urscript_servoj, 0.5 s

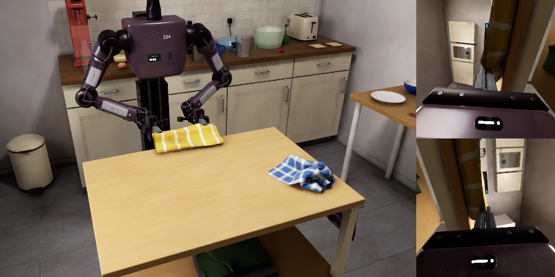R joints -10 31 -64 105 66 15 -73, 417 -101 865, 98 9 19, -19 -1 98, 3. L joints -11 33 -63 105 66 15 -72, 418 115 865, 98 -8 19, 19 0 -98, 2. Torso joints 700. Base. Camera 1828 -440 1597, -82 33 -47, 38 93 0
servoj([-0.1780, 0.5425, -1.1179, 1.8305, 1.1554, 0.2631, -1.2702]) # right
rq_move(249) # right
servoj([-0.1876, 0.5734, -1.0987, 1.8404, 1.1550, 0.2619, -1.2498]) # left
rq_move(250) # left
set_torso([0.700])
set_base([0.000, 0.000, 0.0000])

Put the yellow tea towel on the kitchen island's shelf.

servoj([-0.2915, 0.6628, -1.1529, 2.2192, 1.1507, -0.0554, -1.5024]) # right
rq_move(254) # right
servoj([-0.3036, 0.7102, -1.1278, 2.2361, 1.1458, -0.0651, -1.4705]) # left
rq_move(251) # left
set_base([0.000, 0.000, 0.0001])
